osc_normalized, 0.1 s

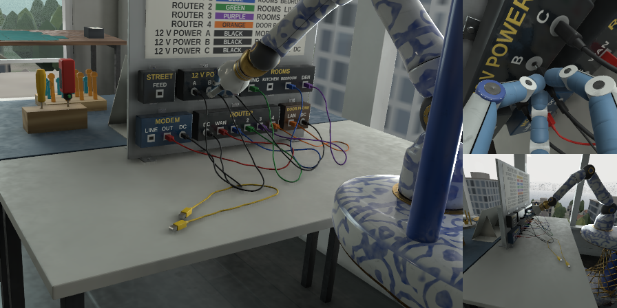R 714 186 1008, 85 12 -52, -51 -10 -85, 3, tips 0 -2 144, 12 7 145, -10 5 145. Base. Camera -618 801 1315, 84 -43 -32, -43 -90 7

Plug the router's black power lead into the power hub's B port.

[-0.013, -0.004, 0.001, -0.002, -0.008, 0.001, 0.92, 0.000, 0.000, 0.000, 0.000, 0.000, 0.000, 0.000, 0.000, 0.000, 0.000, 0.000, 0.000]
